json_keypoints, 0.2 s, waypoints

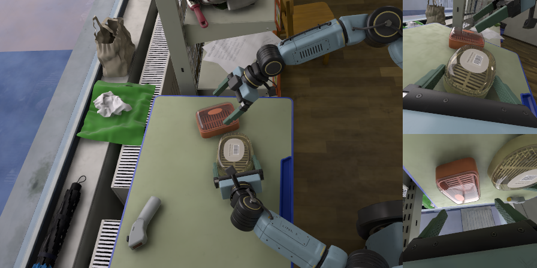R 684 -317 96, 69 24 -68, -33 94 -1, 110. L 641 -153 26, 22 -90 -37, -97 -24 1, 108. Camera 548 415 994, 17 -56 -81, -99 -11 -14
{"right": {"points": [601.1, -345.2, 177.7, 705.7, -378.0, 96.4, 662.3, -255.5, 95.0]}, "left": {"points": [614.4, -44.6, 70.5, 578.1, -168.4, 27.0, 702.9, -137.7, 25.6]}}

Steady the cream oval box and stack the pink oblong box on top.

{"right": {"points": [602.4, -344.8, 176.7, 707.1, -377.5, 95.4, 663.5, -255.0, 94.0]}, "left": {"points": [614.5, -44.5, 70.5, 579.4, -168.0, 27.0, 701.7, -138.1, 25.6]}}
